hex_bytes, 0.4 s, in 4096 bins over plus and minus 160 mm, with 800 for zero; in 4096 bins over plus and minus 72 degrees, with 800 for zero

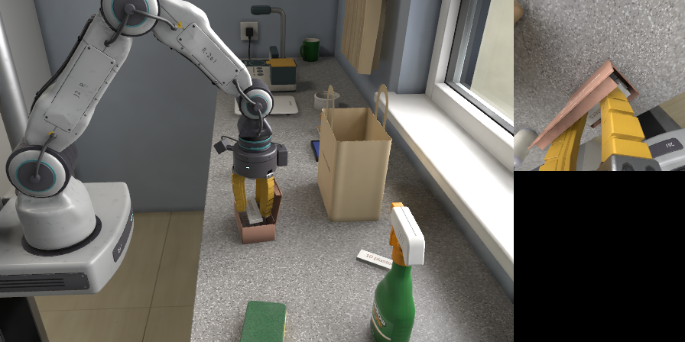R -7 536 801, 0 100 0, -32 0 -95, 37. Camera 589, 0 49 87, 100 1 0

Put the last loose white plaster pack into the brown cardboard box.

80180682C8008008007C1
